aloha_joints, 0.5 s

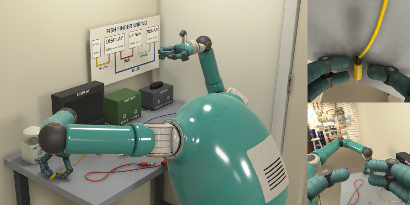R joints 68 60 28 128 123 -70 94, 352 -142 389, 14 99 -7, 99 -15 -6, 24, tips 0 -21 129, 12 20 130, -12 20 130. L joints 105 87 -78 117 82 -89 75, 485 347 2, 8 26 -96, -93 -32 -17, 23, tips 0 20 128, 12 -20 131, -12 -20 131. Torso joints 357. Base. Camera -749 1293 869, 59 -73 -35, -78 -63 1
[1.826, 1.523, -1.366, 2.034, 1.430, -1.547, 1.307, 0.18, 0.000, 0.020, 0.128, 0.012, -0.020, 0.131, -0.012, -0.020, 0.131, 1.189, 1.053, 0.495, 2.238, 2.147, -1.213, 1.643, 0.19, 0.000, -0.021, 0.129, 0.012, 0.020, 0.130, -0.012, 0.020, 0.130, 0.357, 0.000, 0.000, 0.000]

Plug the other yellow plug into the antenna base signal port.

[1.823, 1.516, -1.369, 2.027, 1.423, -1.543, 1.309, 0.11, 0.000, 0.017, 0.130, 0.012, -0.013, 0.131, -0.012, -0.013, 0.131, 1.191, 1.054, 0.492, 2.236, 2.146, -1.213, 1.643, 0.19, 0.000, -0.021, 0.129, 0.012, 0.020, 0.130, -0.012, 0.020, 0.130, 0.357, 0.000, 0.000, 0.000]
